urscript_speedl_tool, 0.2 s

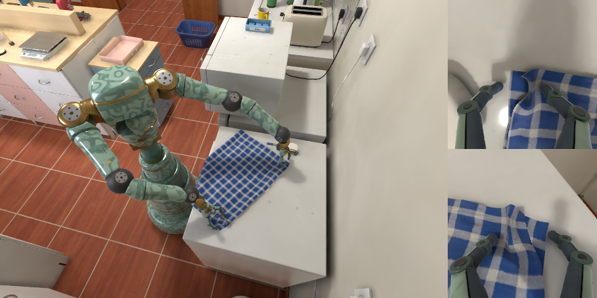R -46 922 269, 62 68 -39, -53 0 -85, 54, tips 0 -33 96, 0 32 97. L 261 920 543, 24 95 -20, -65 0 -76, 40, tips 0 26 96, 0 -26 97. Camera 1784, -3 83 56, 100 3 0

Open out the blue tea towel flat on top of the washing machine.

speedl(in_tool([0.004, 0.010, -0.003, 0.00, 0.00, 0.00]), a=5) # right
rq_move(88) # right
set_thumb([0.000, 0.000, 0.000]) # right
set_index([0.000, 0.000, 0.000]) # right
speedl(in_tool([0.001, -0.012, 0.001, 0.00, 0.00, 0.00]), a=5) # left
rq_move(131) # left
set_thumb([0.000, 0.000, 0.000]) # left
set_index([0.000, 0.000, 0.000]) # left
